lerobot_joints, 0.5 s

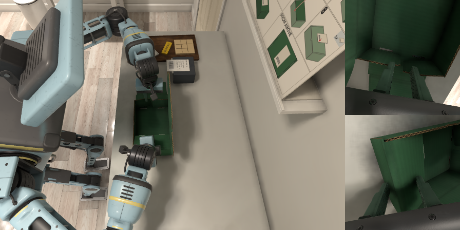R joints 119 47 -88 118 -90 62 -109, 478 -96 66, 13 47 -87, -4 88 47, 51. L joints 125 36 -88 109 -87 92 -19, 480 138 76, 0 0 -100, -100 3 0, 30. Torso joints 322. Base. Camera 507 -408 898, 7 48 -87, 100 -9 3
{"right_j1.pos": 119.4, "right_j2.pos": 47.0, "right_j3.pos": -87.7, "right_j4.pos": 118.5, "right_j5.pos": -90.3, "right_j6.pos": 61.7, "right_j7.pos": -109.2, "right_grip.pos": 46, "left_j1.pos": 125.0, "left_j2.pos": 36.1, "left_j3.pos": -88.2, "left_j4.pos": 108.9, "left_j5.pos": -87.0, "left_j6.pos": 92.3, "left_j7.pos": -18.7, "left_grip.pos": 27, "t1.pos": 322.4, "forward.pos": 0.0, "left.pos": 0.0, "turn_left.pos": 0.0}

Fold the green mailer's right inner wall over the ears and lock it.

{"right_j1.pos": 124.1, "right_j2.pos": 35.3, "right_j3.pos": -95.8, "right_j4.pos": 119.0, "right_j5.pos": -108.0, "right_j6.pos": 76.3, "right_j7.pos": -93.0, "right_grip.pos": 37, "left_j1.pos": 123.9, "left_j2.pos": 36.0, "left_j3.pos": -89.1, "left_j4.pos": 108.3, "left_j5.pos": -88.0, "left_j6.pos": 91.5, "left_j7.pos": -19.1, "left_grip.pos": 29, "t1.pos": 321.6, "forward.pos": 0.1, "left.pos": 0.1, "turn_left.pos": 0.0}
